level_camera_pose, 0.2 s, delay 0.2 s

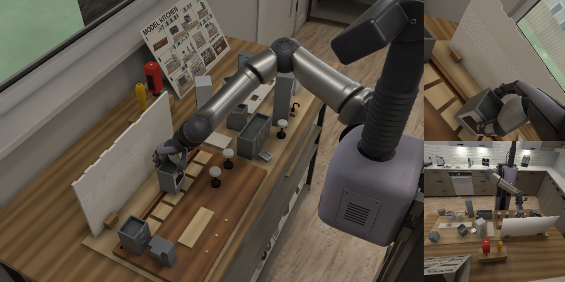R -155 862 790, 0 100 0, -90 0 44, 49, tips 12 7 104, 20 69 106, 6 69 105, -8 36 46. Base. Camera 993, -3 69 72, 100 4 0
R461716447500600500410500544049t500500500i500500500m500500500r500500500 B500500500

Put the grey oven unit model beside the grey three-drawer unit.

R456715434500600500411501546034t501515499i500493499m499492498
